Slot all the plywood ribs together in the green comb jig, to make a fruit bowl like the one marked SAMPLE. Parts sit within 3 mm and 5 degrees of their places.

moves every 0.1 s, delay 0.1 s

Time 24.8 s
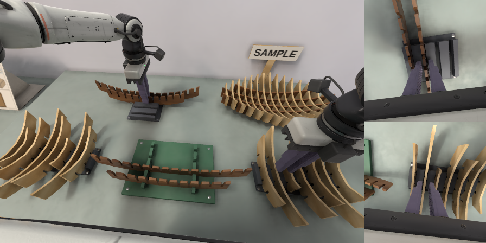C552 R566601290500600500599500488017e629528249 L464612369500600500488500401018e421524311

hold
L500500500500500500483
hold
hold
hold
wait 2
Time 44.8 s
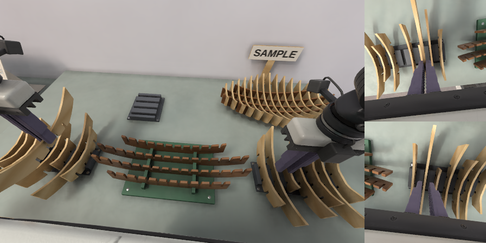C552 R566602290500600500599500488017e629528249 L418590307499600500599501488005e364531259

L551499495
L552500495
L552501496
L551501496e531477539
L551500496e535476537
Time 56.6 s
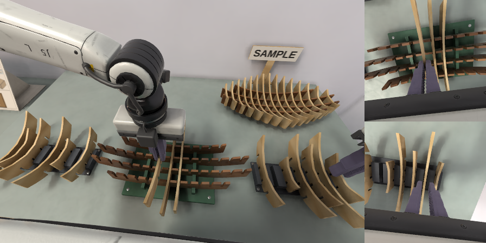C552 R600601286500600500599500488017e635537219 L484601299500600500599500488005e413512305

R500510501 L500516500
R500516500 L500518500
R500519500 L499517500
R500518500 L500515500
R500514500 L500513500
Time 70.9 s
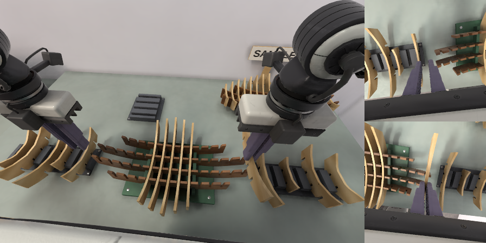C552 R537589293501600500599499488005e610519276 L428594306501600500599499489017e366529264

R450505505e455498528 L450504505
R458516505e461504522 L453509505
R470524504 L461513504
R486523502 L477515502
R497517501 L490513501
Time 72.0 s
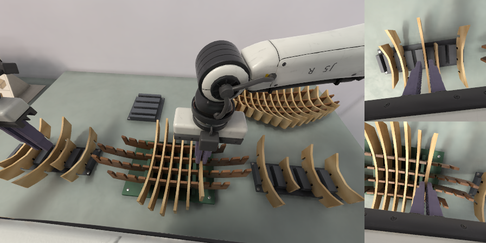C552 R512600296500600500599500488005e586521292 L400601309500600500599500489017e361540246

R500516500 L501510500
R500518500 L501516500
R500517500 L500519500
R500515500 L500518500
R500512500 L500515500
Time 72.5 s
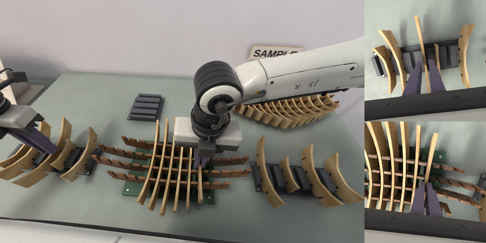C552 R512609296500600500599500488005e585527293 L400609309500600500599500488017e360541246

R500510500 L500511500
R500508500 L500507500
hold
R500502500 L500501500
hold
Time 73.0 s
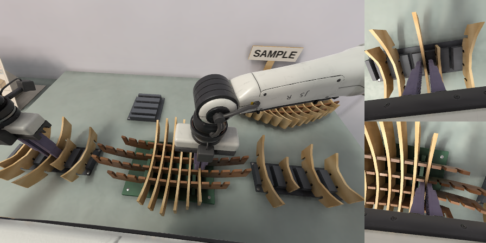C551 R512612296500600500599500488005e585528294 L400613309500600500599500488017e361541246

hold
R500500500
hold
hold
hold
R500500500500500500512 L500500500500500500483
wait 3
L500498500
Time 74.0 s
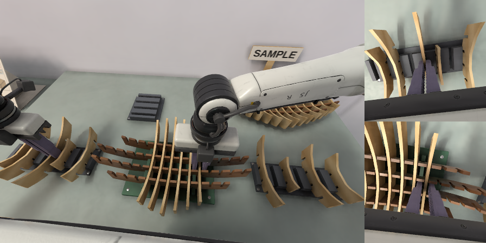C552 R512612296500600500599500488017e585528293 L400613309500600500599500488005e361541246

R500497500 L500491500
R500492500 L500481500
R500483500 L500468500
R501474500 L502458500
R503469500 L511457499
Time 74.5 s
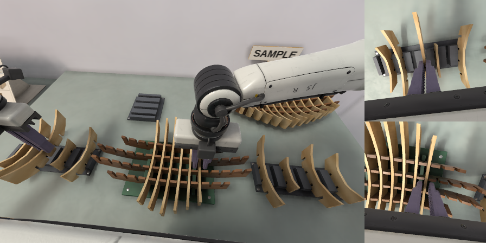C552 R512607296500600500599500488017e586526293 L400602309500600501599500488005e360540245

R508469499 L523464498
R520476499 L537478497
R530485498 L548491496
R535494496 L553498495
R536498496e533500479 L553500495e513476536
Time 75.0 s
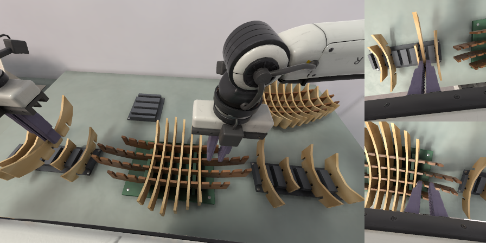C552 R524594295500600500599500488017e599520285 L421589307499600500599501488005e364532260

R537500497e532501477 L553501495
R537500497e530504476 L553500495
R537501496e530506474 L553500495
R536501496e529506472 L553500496
R535503497e525507472 L554501496
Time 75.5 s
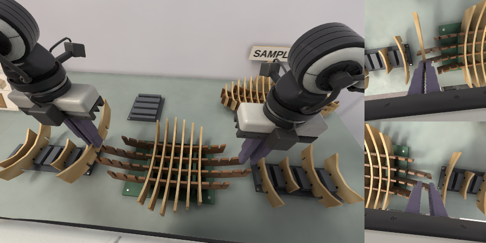C552 R542594293500600500599500488017e613522273 L447589304499600500599501488005e375521278

R533506497 L552504496
R528511497 L545514497
R521514498 L534523498
R512513499 L518524499
R505510500 L506519500
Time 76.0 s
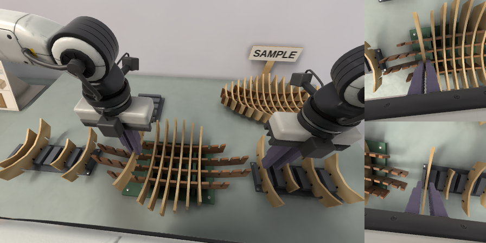C552 R557599291500600500599500488017e624527259 L470596301499600500599501488005e396514297

L501511500
R500501500 L500503501
hold
hold
R500504500 L499508500
R500509500 L499516500
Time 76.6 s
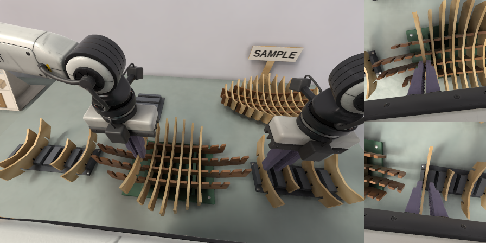C552 R558601291500600500599500488017e625529258 L471600301500600500599500488005e397517299

R500515500 L500519500e503506504
R500519500 L500518500e505506504
R500518500 L500516500e502506503
R500515500 L500513500
R500512500 L500510500
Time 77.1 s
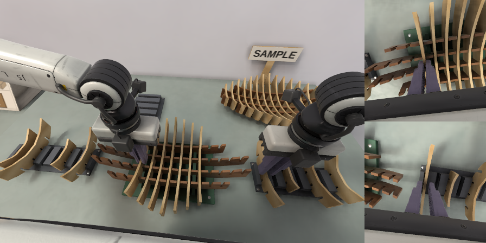C552 R558609291500600500599500488017e625532259 L470609301500600500599500488005e398520301

R500509500 L500509500
hold
L500502500
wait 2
L500500500
hold
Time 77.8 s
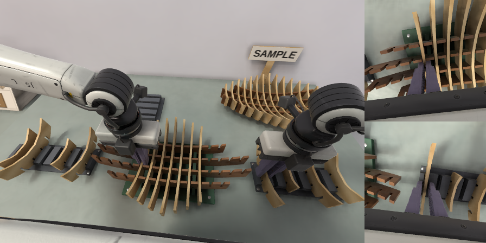C552 R558613291500600500599500488017e625534259 L470612301500600500599500488005e399522301

hold
R500500500
R500501500500500500483 L500500500500500500512
hold
R500500500
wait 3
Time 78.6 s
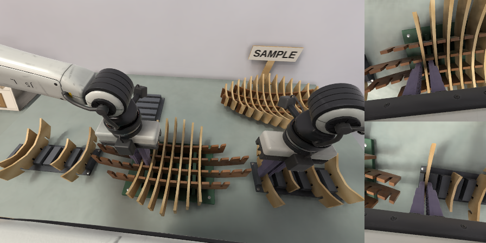C552 R558613291500600500599500488005e625534259 L470612301500600500599500488017e399522301

R500499500 L500498500
R500495500 L500492500
R500489500 L500481500
R500482500 L499466500
R500476500 L492461501
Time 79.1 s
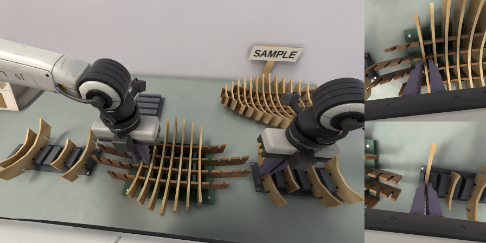C552 R558610291500600500599500488005e625533259 L470606301500600500599500488017e398520300

R500471500 L475468502
R498469500 L460480504
R495469500 L452492504e460508463
R489473501 L450499504
R479480502e485484519 L449500505
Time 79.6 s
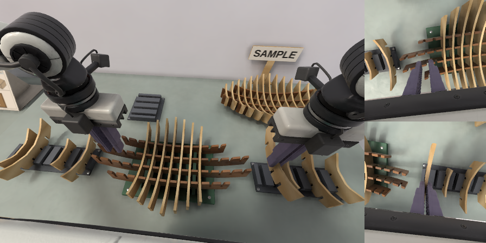C552 R556594291500600500599500488005e625527258 L452594303501600500599499488017e382518286

R471488503e479485526 L449500505
R467495503e476489528 L449501505
R466499503e473492528 L449501505
R465500504e472494527 L449500505
R465500504e471494525 L449500505
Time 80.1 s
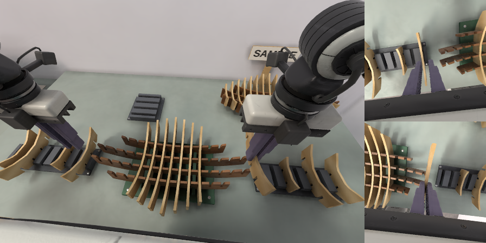C552 R538589293501600500599499488005e610519275 L422594307501600500599499488017e364532259

R466501503e470496523 L449500505
R467503503e471496520 L448501505
R469509503 L449501505
R475515503 L451503505
R485520501 L453509505
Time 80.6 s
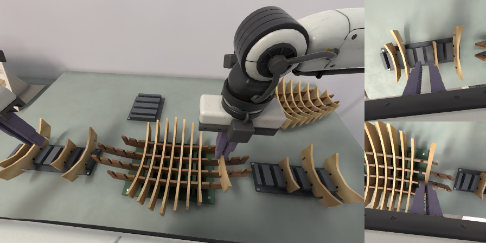C552 R522592295501600500599499488005e597518285 L397594309501600500599499488017e361540246

R494520501 L462514504
R498515500 L477515503
R500509500 L490513502
L497507501
hold
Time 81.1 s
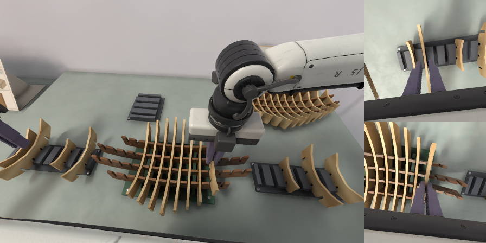C552 R519600296500600500599500488005e593522289 L383601311500600500599500488017e360543240

hold
R500508499 L500504500
R500516499 L501509500
R500518500 L501515499
R500517500 L500519500
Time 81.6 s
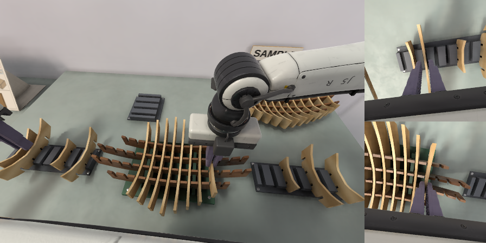C552 R519604295500600500599500488005e593524289 L383604311500600500599500488017e360543240

R500515500 L500519500
R500513500 L500515500
R500511500 L500512500
R500509500 L500509500
R500505500
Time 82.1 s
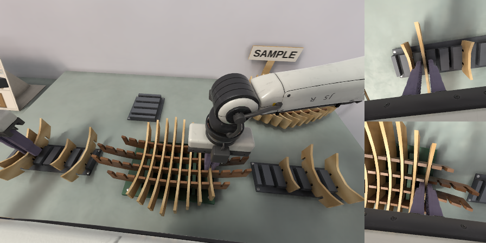C552 R519612295500600500599500488005e592529290 L383612311500600500599500488017e360543240

L500501500
hold
hold
R500501500500500500512 L500500500500500500483
hold
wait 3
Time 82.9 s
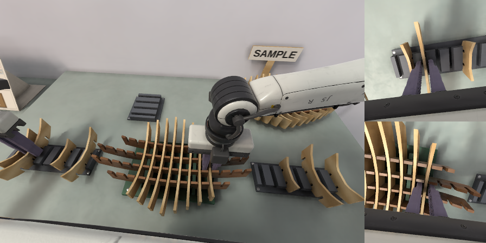C552 R519613295500600500599500488017e592530290 L383613311500600500599500488016e360543240

hold
R500497500 L500496500
R500491500 L500488500
R500481500 L500476500
R500470500e501480496 L500463500e500502503
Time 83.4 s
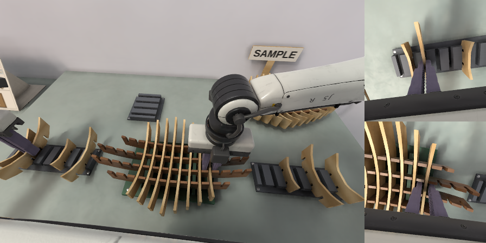C552 R519610295500600500599500488017e593527290 L383609311500600500599500488005e360543239

R506465500 L505457499
R517467499 L514459499
R530477497 L528469498
R539489496 L542483497
R543496496 L549494495
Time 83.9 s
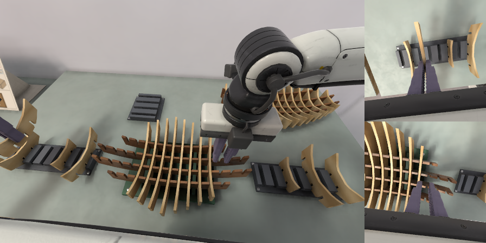C552 R526595295500600500599500488017e601520284 L390591311500600500599500488005e360541244

R545499496 L551499495
R544500496e535505465 L552501495
R544501496 L553501496
R544500496 L553500496e511479534
R545500496 L553500495e515476536
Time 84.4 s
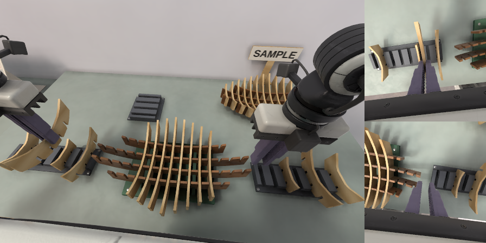C552 R550594292499600500599501488017e621524264 L417589307499600500599501488005e363533257

R545500496 L552500495e519476538
R544500496 L552500496e524476540
R544501496 L553501496
R544502496 L553501496
R541506496 L548507497
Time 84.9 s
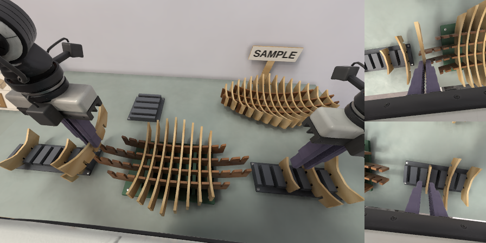C552 R575594289499600500599501488017e632530240 L446589304499600500599501488005e376520279

R536512497 L540519497
R526515498 L527525498e522500522
R514514499 L512523500
R505509499 L503515501
R501504500 L500506501
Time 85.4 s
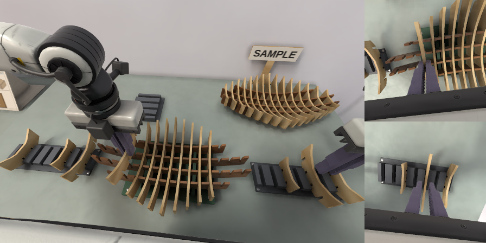C552 R591600287500600500599500488017e635536226 L463598302499600500599501488005e390517294

hold
L500500500
hold
R500502500 L500504500
R500506500 L500512500
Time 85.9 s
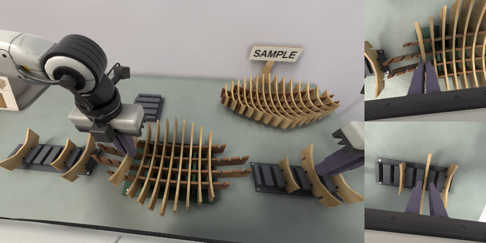C552 R592601287500600500599500488017e635536226 L464600302500600500599500488005e390518294

R500511500 L500517500
R500517500 L500518500500499500500
R499519500 L500516500
R500517500 L500514500500500500500
R500514500 L500512500
